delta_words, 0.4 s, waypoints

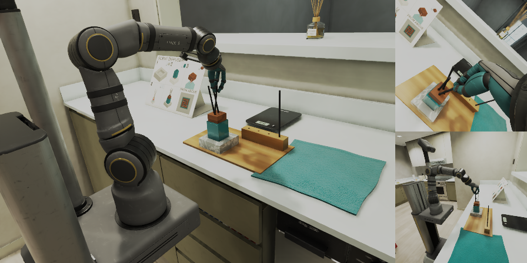R 38 270 928, -12 98 13, 63 -3 78, 0, tips 13 32 104, 17 41 105, 3 46 105. Base. Camera 1416, -4 42 91, 100 9 0

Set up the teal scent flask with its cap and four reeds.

R left 1 down 4 away 1 tipaway 0t500501500i500503500m500499499 B500500500
